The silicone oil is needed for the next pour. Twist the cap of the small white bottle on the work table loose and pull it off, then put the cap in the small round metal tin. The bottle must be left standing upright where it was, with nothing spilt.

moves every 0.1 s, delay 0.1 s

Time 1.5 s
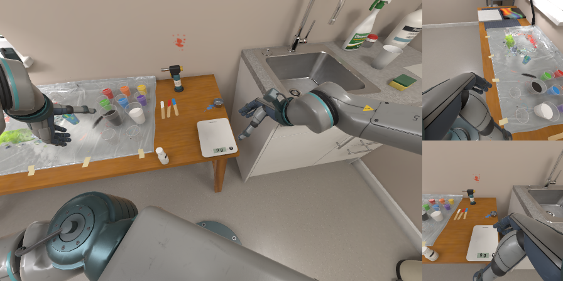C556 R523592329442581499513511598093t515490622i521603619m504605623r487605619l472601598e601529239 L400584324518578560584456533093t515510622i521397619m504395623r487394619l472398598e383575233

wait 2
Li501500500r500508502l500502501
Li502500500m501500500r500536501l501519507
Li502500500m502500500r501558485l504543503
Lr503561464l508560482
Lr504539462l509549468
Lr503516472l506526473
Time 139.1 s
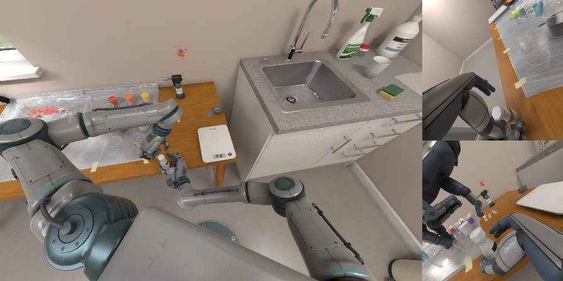C556 R445661329414531541543499590055t515513622i524582623m506582623r491531579l482532570e551612278 L440642332502600500579498562069t515494622i524410623m507410623r492469579l482468570e393574300

L499500500499456501500
L499500500500457500500
L500500500500456500500
L500500500500456500500t500501500
L500500500500457500500
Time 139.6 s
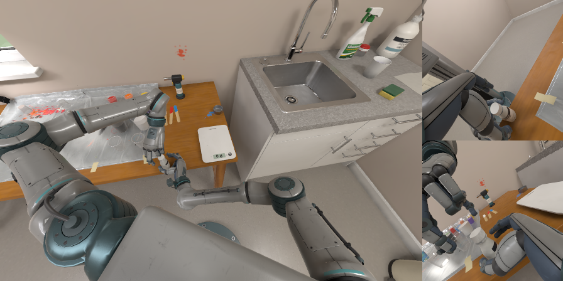C556 R445661329414531541543499590055t515513622i524582623m506582623r491531579l482532570e551612278 L440642332500600500507500600088t515504622i524401621m507400623r492469579l482468570e390575295

L500500500499458501500
L500499502497458506500
L500498504494459511500
L499498506489460512500
L498499507486460512500
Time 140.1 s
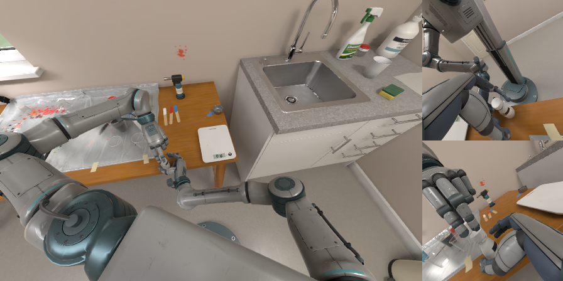C556 R445661330414531541543499590055t515513622i524582623m506582623r491531579l482532570e552612278 L440641333491599491434501575089t515505622i524401621m507400623r492469579l482468570e387575289

L496499508482460512500
L495500508479461510500
L495502509477462507500
L494503509476463504500
L493505508476464501500
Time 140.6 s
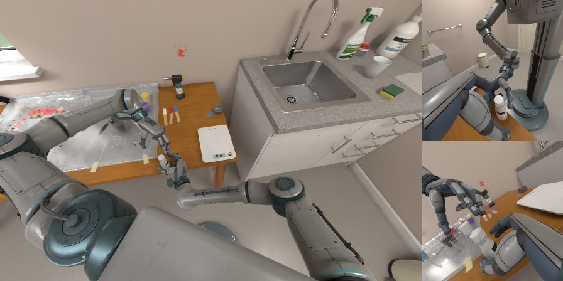C556 R445661329414531541543499590055t515513622i524582623m506582623r491531579l482532570e551612278 L438641336496585448401502510089t515505622i524401621m507400623r492469579l482468570e388576291

L492506507478465498500
L492506505480465495500
L492506503482467493500
L493507502485469492500
Re500500500 L495506502489473492500e493495485
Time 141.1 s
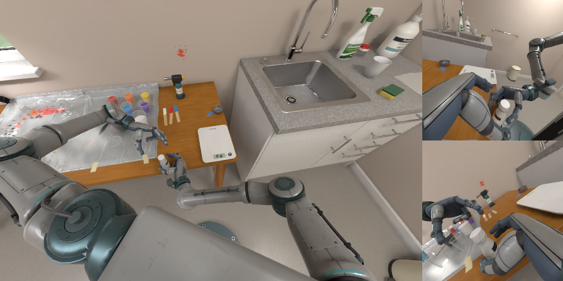C556 R445661329414531541543499590055t515513622i524582623m506582623r491531579l482532570e552612278 L435643339543558431415500448089t515505622i524401621m507400623r492469579l482468570e385577285

L497503501494484495500
hold
hold
hold
hold
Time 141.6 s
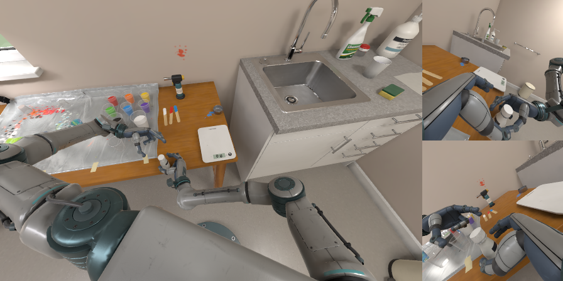C556 R445661329414531541543499590055t515513622i524582623m506582623r491531579l482532570e551612278 L435644339559550437427501432089t515505622i524401621m507400623r492469579l482468570e384575283

Li499499500m499505500
Lt500502500i496497499m498525497
Lt500504500i494496498m498544486
Lt500505500i493496498m500550474
Lm502538469
Lm502518481
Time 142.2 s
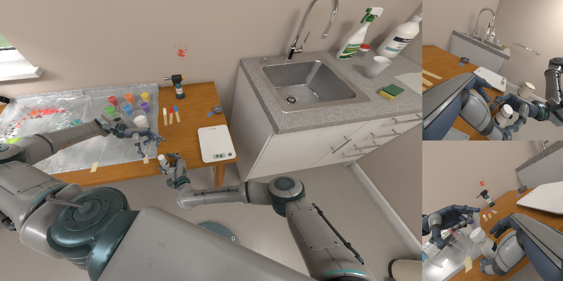C556 R445661329414531541543499590055t515513622i524582623m506582623r491531579l482532570e551612278 L435644339559550437427501432070t515509622i517397619m505450606r492469579l482468570e384575283

Lm501506492
Lm500503494
Rt500504500i500496500m500496500 Lt500494500i500505502
R499500499t500505499m500497499r500500498 L501501499t500488500i500511503
R498501497t500504500i500495500m500495500r500500499 L502502498t500488500i500511503
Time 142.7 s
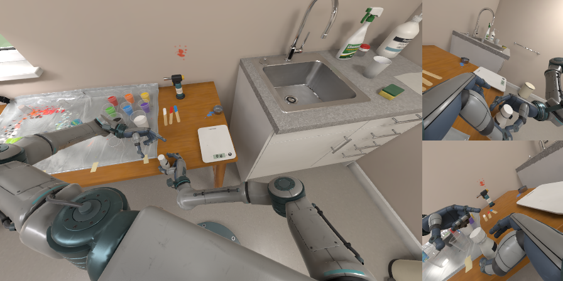C556 R445661329414531541543499590051t515514622i524580623m506581623r491531579l482532570e551612278 L435644339559550437427501432061t515507622i515399619m506463588r492469579l482468570e384575283

R498501497m500496500 L503503497t500489500i500510502
R498500498t500501500i500495500m500495500 L503503497t500488500i500509502
R499500499t500502500i500495500m500495500 L503503497t500489500i500508501
Rt500502500m500495500 L503504497t500492500i499512501
Rt500503500i500496500m500495500 L504504497t500494500
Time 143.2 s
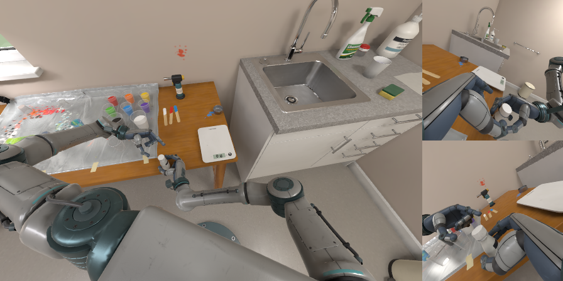C556 R445662328414531541543499590040t515518622i524573623m506574623r491532579l482532570e551613278 L437645338559550437427501432034t515489622i516415623m506463587r492469579l482468570e384575283

Rt500504500i500496500m500495500 L504503497t500496500
Rt500505500i500496500m500495500 L504503497t500496500
Rt500505500i500496500m500495500 L503503497t500503500i500503500m500501499r500500499l501500500
Rt499500500i500496500m500500499 L503503497t500502500i501500500
Ri500496500m500500499 L504503497t500498500
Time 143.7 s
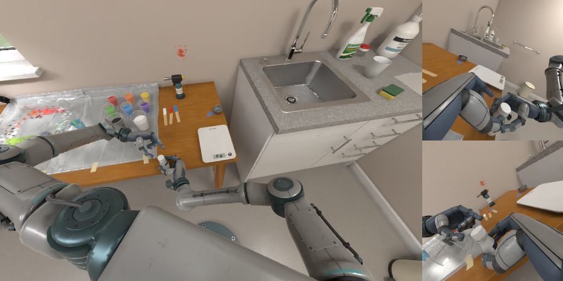C556 R445662328414531541543499590032t515521623i524567623m506569624r491532579l482532570e551613278 L439647336559550436427501432026t515485622i515424623m506464587r492469578l482468570e384575282

R500500502t500503499i500498500m500498499 L504503496i500499500l500499501
R499499503t501512498i499498500m500494499r500499498l500500499 L504503496
R499499504t502519495i499494498m500490497r500499496l501499497 L503503497m500500501
R499500503t502523493i498490497m499488496l501499496 L502502498
R499502502r500499496l502499496 L502501498
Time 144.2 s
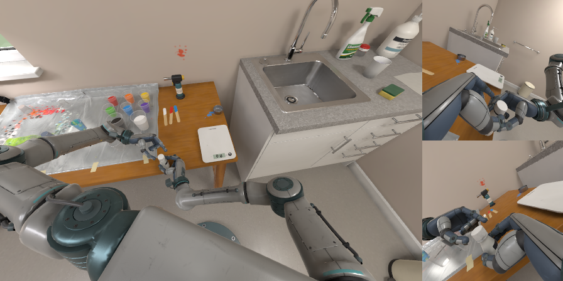C556 R444661330414531541543499590029t515523622i524566623m507568623r491531577l482531568e550612278 L441649334559550437427501432023t515482622i515423623m506464587r492469578l482468570e384575282

Ri499490498m499487496r500499496l502500496 L502500498
R501502500t501520494r500499496l501500496 L501500499
Rr500499496l501499496
Rr500499496l500499496
Rr500499496
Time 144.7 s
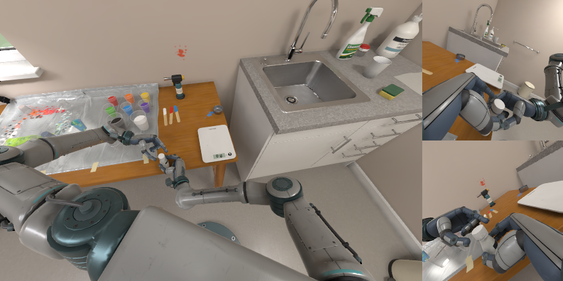C556 R444662330414531541543499590029t516523622i524566623m506568623r491529572l484530561e550612278 L441649334559550437427501432023t515482622i515423623m506464587r492469578l482468570e384575282

R500502500t501525492i498487497m500485495r500499496 Lt500497500
Rt503538484i497480494m499478491r500499496l500501499 L501501499
R501503500t504542479i496477492m499476488r500500496l500501499 L503501498
R501503500t505544478i496477492m499475488 L504501497
R501504500r500500497l501500499 L503501498
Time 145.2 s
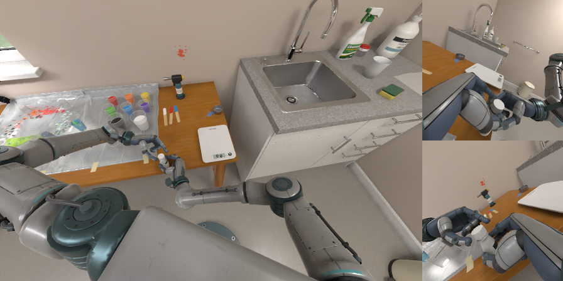C556 R444662330414531541543499590027t516524622i523565623m506567623r492528567l483531558e550612278 L442649333559550437427501432021t515479622i515423623m506464587r492469578l482468570e383575282

R500505500r500500497 L502501499
Lt500495499i500501500m500500499
Lt501481495i501515499m500501497r500501497l501501498
R501505499 Lt500501500i500500499m500499500r500500499l500500501
Lt500499500i500507499l500500501
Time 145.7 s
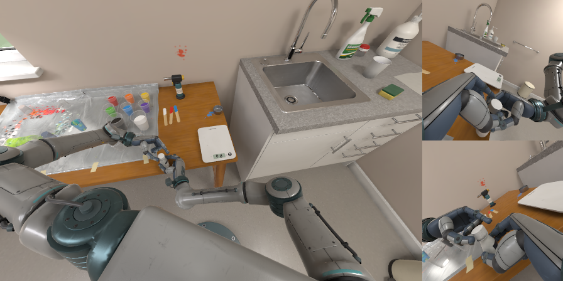C556 R444662331414531542543499590027t517524622i523566623m506567623r492528565l484531556e550613278 L443649333559550437427501432009t516471621i516430623m506465585r492469577l482468569e383575282

Rt502542478i497476492r500501497 Lt499509501i499495500
R500505499 L499500500
Lt500504500
Lt500499500
Rt501542479 L500500501t501493499i501505500m500501499r500500499l501500499
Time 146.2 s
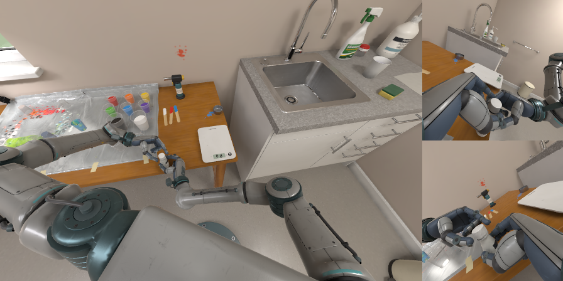C556 R444662330414530541543499590027t517525622i522566623m506567623r492529564l483531556e550613278 L443649333559550437427501432019t515479622i515426623m506463587r492469578l482468570e383575282

Lt500495500i500504500m500501500r499500500l501500500
L500500501t500496500i500504500
L500500501t500498501i500504500
Lt500497501i500504500
Lt500502500i500505499
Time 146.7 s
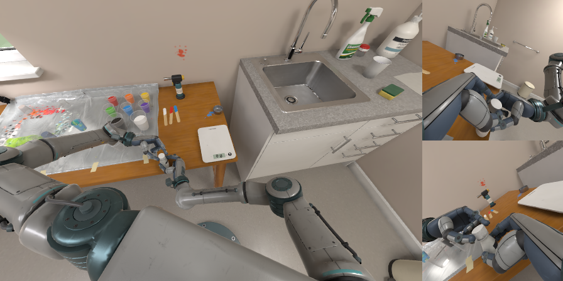C556 R444662330414530541543499590027t516524622i522566623m506567623r492529564l483531556e550613278 L443649333559550437427501432010t515474622i515432623m506464587r491469578l482468570e383575282

R500506500499500500500 Li501505500r501500500
Lt500498499i500499500
Lt500491498i500504499m500500499r500500498
Lt501486497i501510498m500502496r500501496l501500497
Lt501483496i502515497l502501496
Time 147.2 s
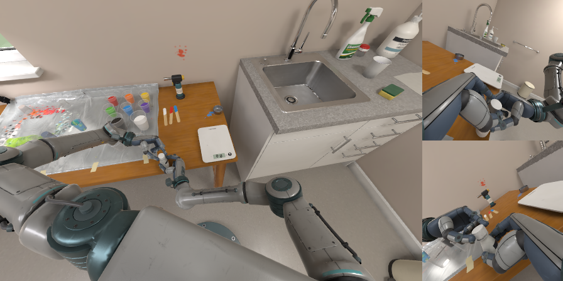C556 R444662330414530541543499590027t516524622i522566623m506567623r492529564l483531556e550613278 L443649333559550437427501432008t515473622i515435623m506464586r491469578l482468570e383575282

Rt500542479m499475488l500500501 Lm500502496r500501496
Lm500502496r500501496l502501496
Lt502484495m500502496r500501496l501501496
Li502511497m501501496r500501496l501501496
Ri498478493 Lm501501496r500501496l501501496
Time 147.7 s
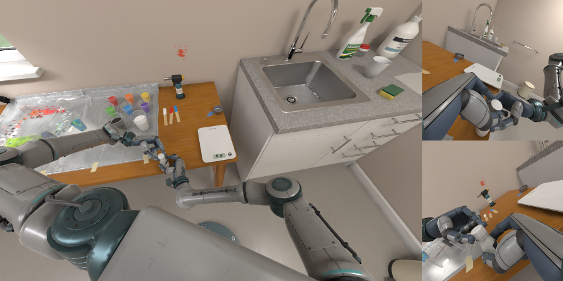C556 R444662330414530541543499590027t516524622i523565623m511567623r492529564l483531556e550613278 L443649333559550436427501432006t515474623i516438622m506467580r492470572l483470563e383575282

Rt500534486i499483495m494480491r500500499 Lm500501496r500501496l501500497
R500502499t499512497i499494499m498493498 Lm500501496r500501496
R500501499t500499500i499501500m501501500r499500500l500500499 Lm500501496r500501496l500499499
R500500500t500497500i498503500m503503500r499500500l500500499
R500499500t499495500i499504500m502504500r500500499l500500501 Lm500500497r500500496l500499499
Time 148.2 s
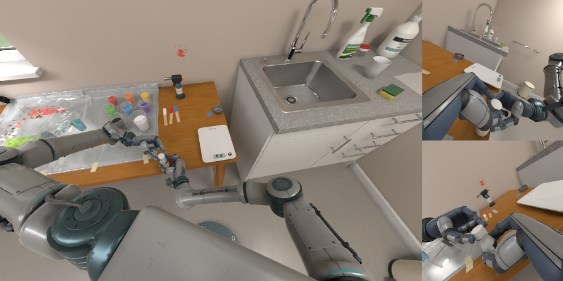C556 R444662330414531541543500590031t517522622i524567623m510569623r492529564l483531556e550612278 L443649332559550436427501432005t516473622i516436622m507469574r492472568l484470559e383575281

R501498499t499497499i499505499m499505499r500501506l500500502
R502499498t499500500i500504500m499502500l500500506
R502500499t499502500m497501500l500501511 Lm500499498r500500497l500500499
Rt499503500r500501508l500502509
Rm498499500r500501503l500500506
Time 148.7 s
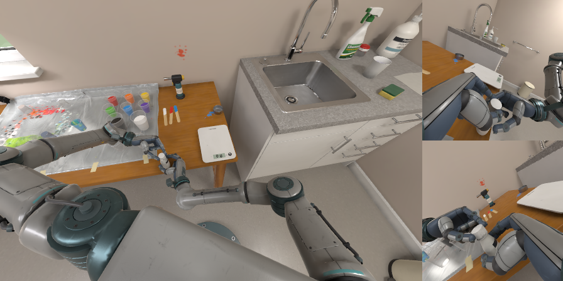C556 R445662330414531541543500590038t515520622i523573623m509574623r492530571l482531563e551612278 L443649333559550437427501432005t515472622i516435622m507468571r492472565l483469557e383575281

Rt500505500i501493500m498494500r500501506l500501506
Rt500505500
Ri500492499m499494499
Rt500508498
Rt502525491i498487497m499487495r500499496l501500498
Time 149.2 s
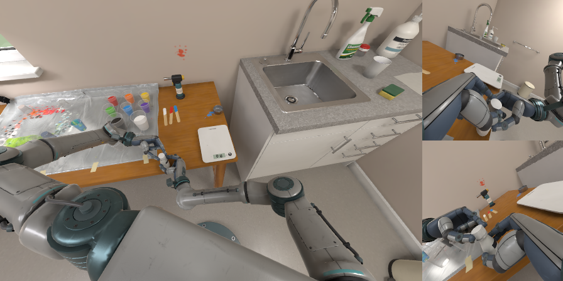C556 R445662330414531541543499590031t515523622i524568623m507570623r492531578l482532570e551612278 L443649333559550436427501432005t515472622i516435622m507468570r492472564l483469556e383575281

Rt505540481i497479494m499480491l502499496
Rt505542479i497476493m499478490r500499496
R500502500t505542479i497475493m499477490r500499496l502499496
Ri496475492r500499496l501499496
Ri495476492r500499496l501499496
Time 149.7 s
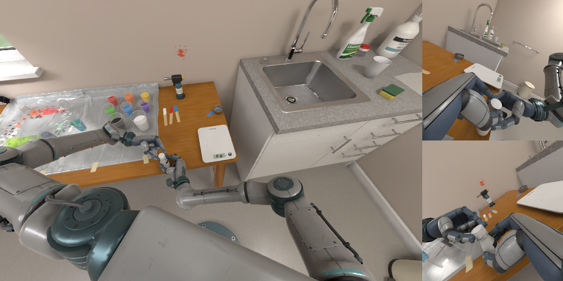C556 R445662330414531541543500590027t515525622i526567623m507569623r492530573l483531565e551612278 L443649332559550437427501432005t516472622i516435622m507468570r492472564l483469556e383575281

R500502500t505542478r500499496l501500496
Rr500499496l501500497
Rr500499496
Rr500499496l500500498 Lt503474489i504524492m500500501r499499499l501500502
Lt505462480i507538484
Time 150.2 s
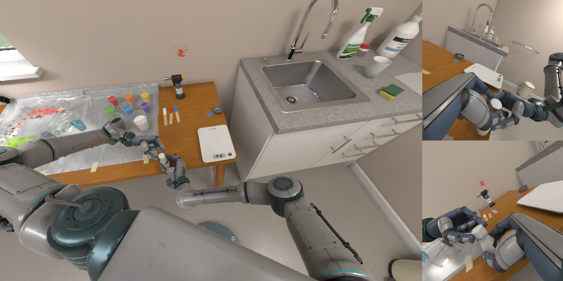C556 R445662330414531541543499590028t515526622i524567623m507569623r492528568l484530560e550612278 L443649333559550437427501432005t516472622i516435622m507468570r492472564l483469556e383575281

Rr500500497l500501499 Lt505459477i507541480
Ll501500501
R500503500 Lm500500499r500500498
R500504500r499500497l500500499 L499501501t506460477l501500500
L499502501
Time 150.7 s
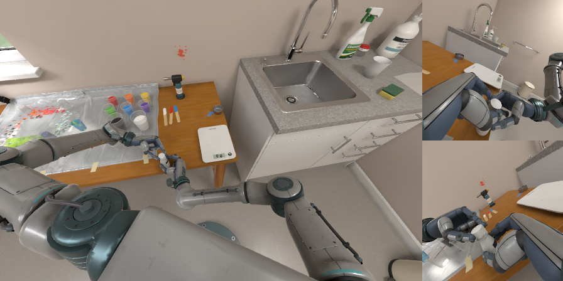C556 R445662330414530541543499590028t516526622i524567623m507569623r492528566l483531558e550612278 L443649333559550437427501432004t515471622i516436622m507468571r492471565l483469557e383575282

L499502501
R500505500 L499502501
Re501505497 L499503502
hold
hold
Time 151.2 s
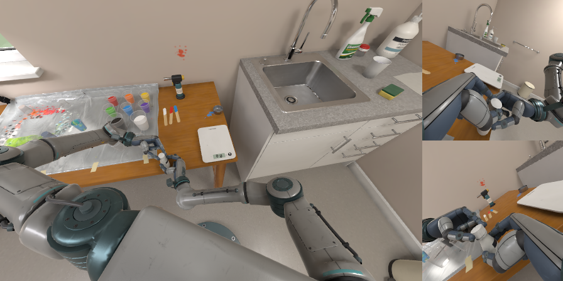C556 R445662330414530541543499590027t516526622i524567623m508569623r492528564l483531556e550613278 L442650333559550437427501432003t517471622i516436622m507468570r492471564l483469556e383575282

hold
L499502500500495500500
L498502499500489500500
L497502499499485501500
L497502499499482501500
